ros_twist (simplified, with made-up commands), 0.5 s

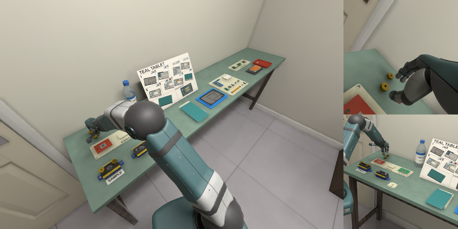R 599 468 71, 21 18 -96, 74 61 27, 33, tips 15 23 124, 23 71 126, 6 71 125. Base. Camera 20 154 693, 69 -17 -70, -23 -97 0

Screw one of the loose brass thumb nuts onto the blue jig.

twist: {linear: {x: 0.018, y: 0.034, z: -0.010}, angular: {x: -0.04, y: 0.03, z: 0.02}}
gripper: {position: 0.035}
thumb: {thumb_x: 0.000, thumb_y: 0.000, thumb_z: 0.000}
index: {index_x: 0.000, index_y: 0.000, index_z: 0.000}
middle: {middle_x: 0.000, middle_y: 0.000, middle_z: 0.000}
cmd_vel: {linear: {x: 0.000, y: 0.000}, angular: {z: 0.000}}
